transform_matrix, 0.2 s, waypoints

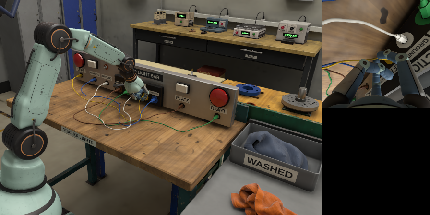R 560 -57 911, 47 1 -88, 88 1 47, 17, tips 0 28 102, 9 5 141, -10 6 142. Base. Camera -488 -884 1485, 76 50 -42, 57 -82 4
matrix: -0.011 0.882 0.471 0.560 1.000 0.006 0.012 -0.057 0.008 0.471 -0.882 0.911; gripper: 0.017; thumb: 0.000 0.028 0.102; index: 0.009 0.005 0.141; middle: -0.010 0.006 0.142
base: 0.000 0.000 0.000

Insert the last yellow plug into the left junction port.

matrix: -0.011 0.882 0.471 0.561 1.000 0.006 0.012 -0.057 0.008 0.471 -0.882 0.911; gripper: 0.014; thumb: 0.000 0.027 0.103; index: 0.007 0.004 0.140; middle: -0.007 0.004 0.140
base: 0.000 0.000 -0.001
